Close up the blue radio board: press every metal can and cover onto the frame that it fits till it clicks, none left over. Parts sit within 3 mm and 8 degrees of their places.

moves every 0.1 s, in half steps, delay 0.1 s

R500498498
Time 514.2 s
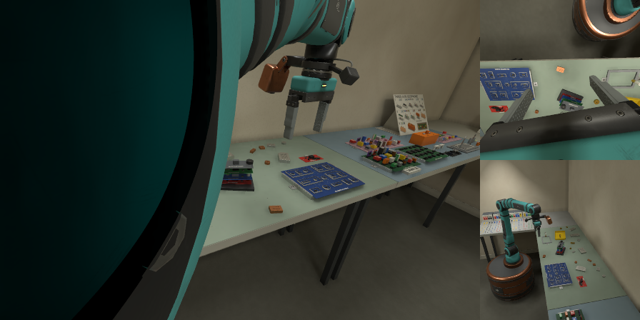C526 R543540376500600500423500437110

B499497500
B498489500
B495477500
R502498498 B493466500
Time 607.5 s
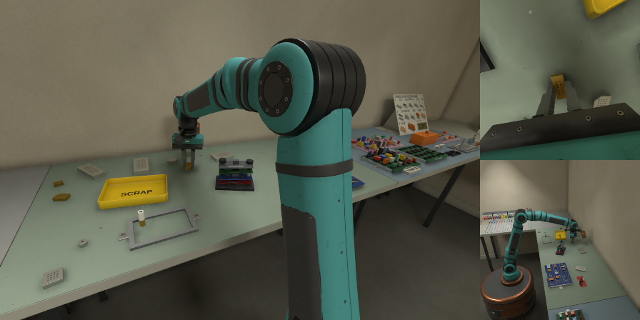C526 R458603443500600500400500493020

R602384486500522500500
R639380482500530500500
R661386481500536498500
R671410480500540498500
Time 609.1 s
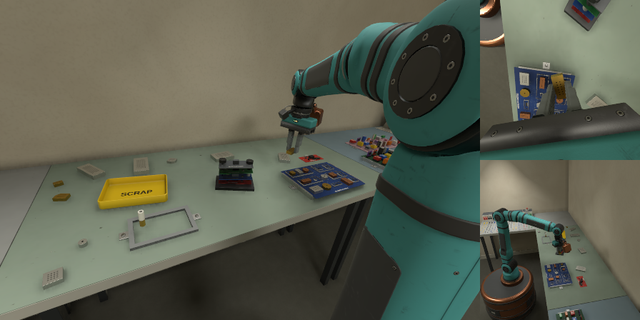C526 R562575431499600500428499570020

R677530478498540496500
R673560480498540498500
R665586481498538498500
R634600484500530498500
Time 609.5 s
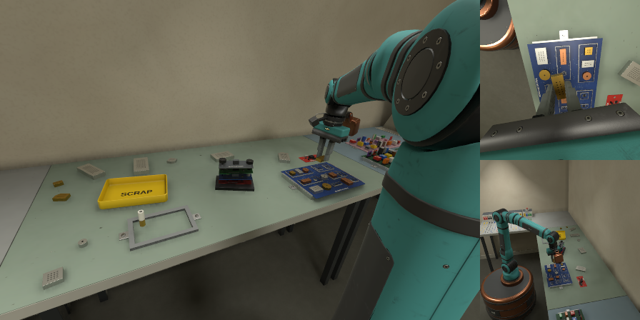C526 R586581428499600500443500582020

R598598486500522498500
R557578490
R527552495500506498500
R510526497
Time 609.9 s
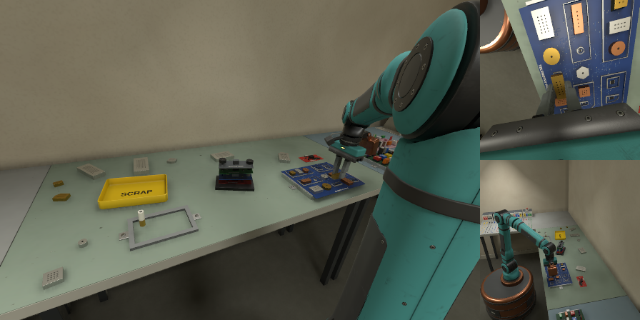C526 R602596426499600500454500589020

hold
hold
hold
hold
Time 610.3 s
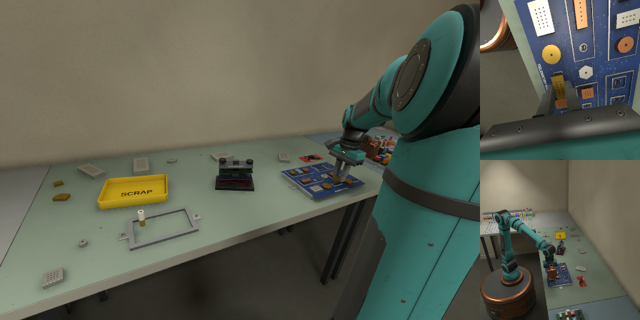C526 R603598426500600500454500589020

R498506498
R498512498
R498518498
R500518498
R500518498
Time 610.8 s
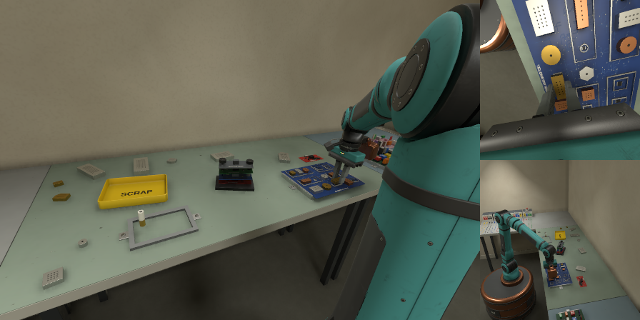C526 R602600426500600500454500589020

R500518498
R500522498
R498524498
R498526498
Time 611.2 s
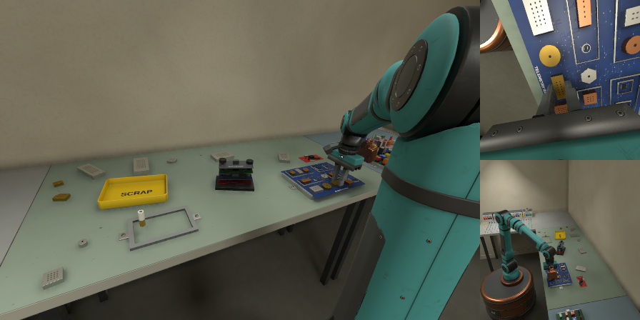C526 R602603426500600500454500589020

R498524498
R498512498
R498502498
R498500498
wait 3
R500496498
hold
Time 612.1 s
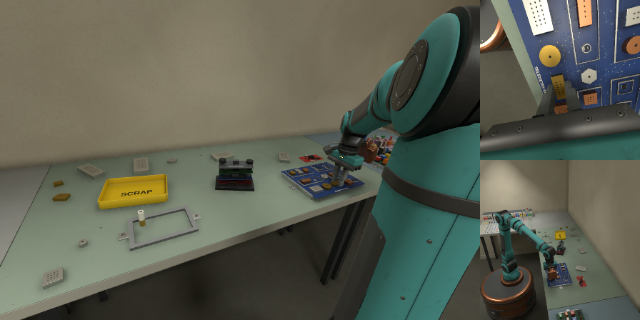C526 R602603426500600500454500589020

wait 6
R500498498500500500510
R500498498500500500506
hold
hold
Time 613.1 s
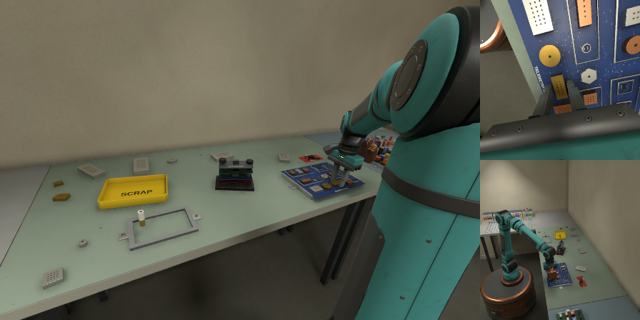C526 R602603426500600500454500589026

R498496496
R498490498
R496478498
R488452501500502500500
R472426503500504500519
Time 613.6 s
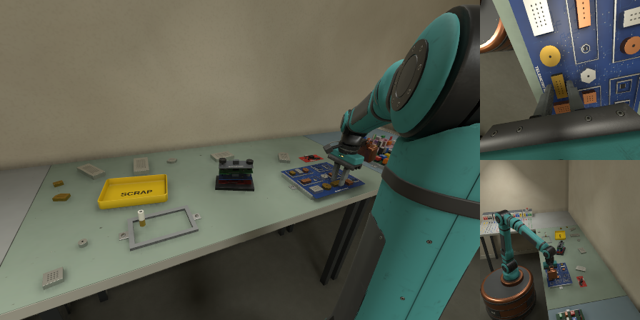C526 R602601426500600500454500589026

R432402511500508500500
R392396517500512500500
R355412523500514500500
R335436525500516500500
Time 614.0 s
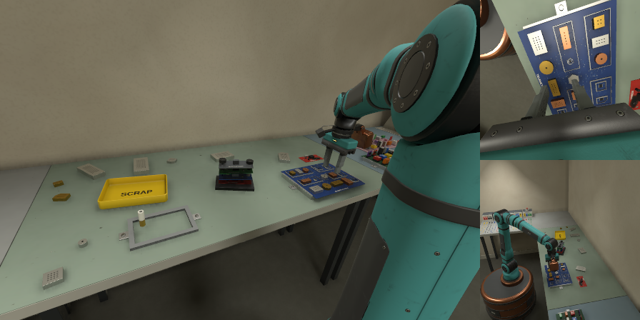C526 R591587428500600500458500591045

R324462528500518500500
R320482529500520502500
R318492529502520502500
R318498529502518502500
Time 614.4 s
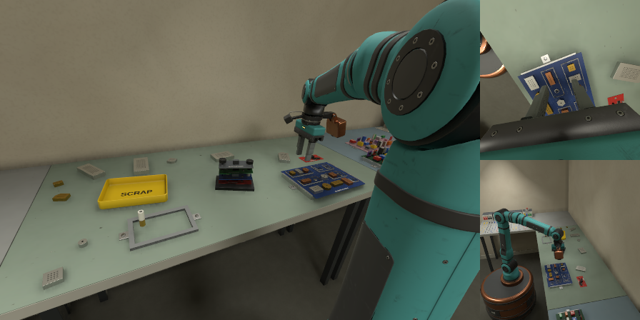C526 R559581434501600500469501595045

R318498529500518502500
R318500529500518502500
R318500531500518502500
R318500529500518502500
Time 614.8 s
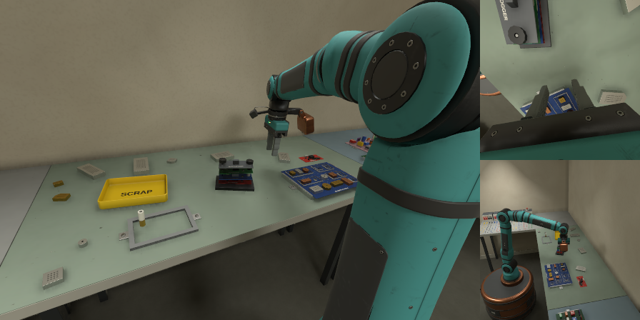C526 R534581439501600500477500597045

R318500529500520502500
R318498529500520502500
R316498529500520502500
R316500529502518502500
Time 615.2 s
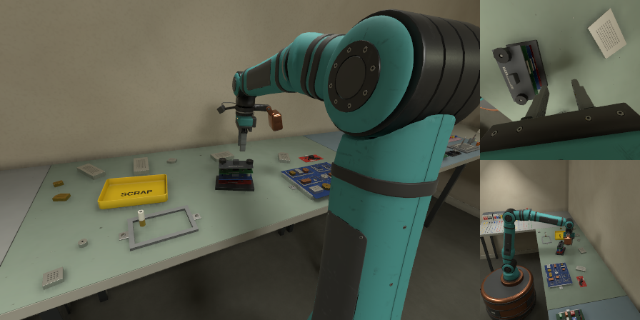C526 R501580445501600499490501599045

R316500529502518502500
R318502531500518502500
R318510531500518502500
R318526531500518502500
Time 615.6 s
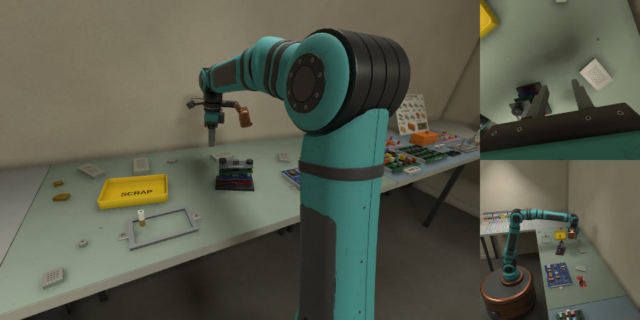C526 R472581450501600500500500600045

R320554529500518502500
R328580528500518502500
R357598523500516502500
R392598517
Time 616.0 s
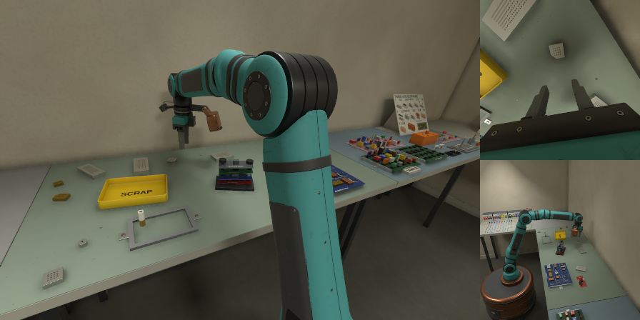C526 R447589455501600500509500600045

R435574509502506502500
R468548503
R490524501
R498510500500502500500
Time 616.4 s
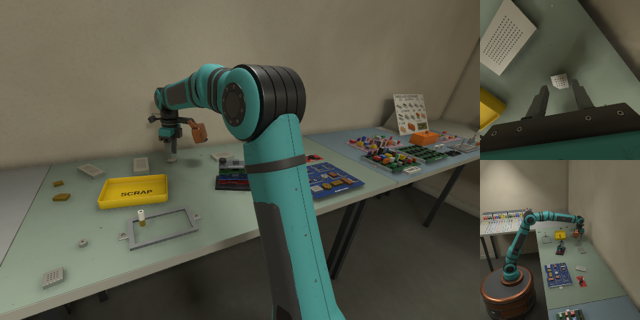C526 R436602456500600500512500599045

R500502500
hold
hold
R500500498
R500510498
